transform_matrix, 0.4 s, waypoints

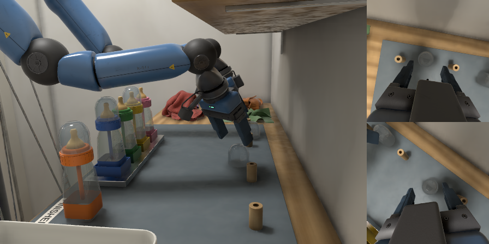R 687 -25 86, 32 35 -88, 74 -67 0, 72. L 711 212 91, 46 -1 -89, -2 -100 0, 72. Base. Camera 700 -764 306, -18 95 -24, 98 17 -5
right matrix: 0.595 0.739 0.316 0.687 0.652 -0.674 0.348 -0.025 0.470 -0.001 -0.882 0.086; gripper: 0.072
left matrix: 0.885 -0.020 0.465 0.711 -0.018 -1.000 -0.010 0.212 0.465 0.001 -0.885 0.091; gripper: 0.072
base: 0.000 0.000 0.000

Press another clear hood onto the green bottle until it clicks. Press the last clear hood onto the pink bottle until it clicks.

right matrix: 0.594 0.738 0.320 0.687 0.651 -0.675 0.348 -0.025 0.473 0.001 -0.881 0.085
left matrix: 0.882 0.000 0.470 0.722 0.001 -1.000 -0.002 0.219 0.470 0.002 -0.882 0.084
